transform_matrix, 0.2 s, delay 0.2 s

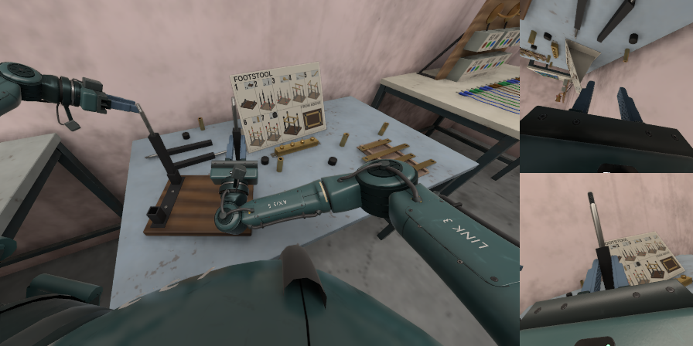R 485 142 202, 93 16 33, 17 -98 0, 19. L 568 503 230, 68 -50 -54, 59 81 0, 42. Base. Head 10 46. Camera 109 14 482, 68 12 -72, 17 -98 0
right matrix: -0.323 0.175 0.930 0.485 -0.062 -0.985 0.164 0.142 0.944 -0.004 0.329 0.202; gripper: 0.019
left matrix: -0.438 0.586 0.682 0.568 0.312 0.810 -0.497 0.503 -0.843 -0.005 -0.537 0.230; gripper: 0.042
base: 0.000 0.000 0.000
head: 0.175 0.802

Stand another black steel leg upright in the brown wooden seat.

right matrix: -0.326 0.176 0.929 0.485 -0.062 -0.984 0.165 0.143 0.943 -0.004 0.332 0.185; gripper: 0.001
left matrix: -0.437 0.586 0.682 0.568 0.312 0.810 -0.497 0.503 -0.844 -0.005 -0.537 0.230
